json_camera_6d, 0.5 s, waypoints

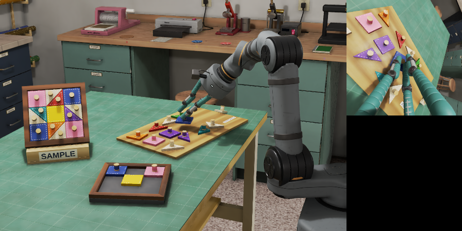R 37 -10 1714, -62 57 54, -65 -76 6, 16. Camera 641, -2 -94 -34
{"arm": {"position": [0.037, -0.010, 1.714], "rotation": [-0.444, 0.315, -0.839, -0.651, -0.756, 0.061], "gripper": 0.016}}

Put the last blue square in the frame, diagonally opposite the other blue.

{"arm": {"position": [-0.007, 0.042, 1.527], "rotation": [-0.389, 0.320, -0.864, -0.665, -0.747, 0.023], "gripper": 0.000}}
